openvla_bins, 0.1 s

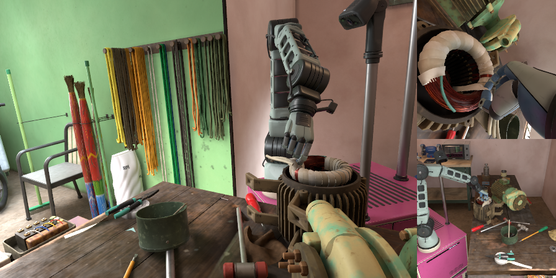R 214 55 655, -17 92 36, -18 33 -93, 0, tips 16 36 87, 15 53 92, 5 38 53, -8 36 48, -18 35 43. Camera 419, -7 -97 -24

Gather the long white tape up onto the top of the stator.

128 128 128 128 128 128 0 128 128 128 128 127 127 127 128 128 127 129 127 128 128 128
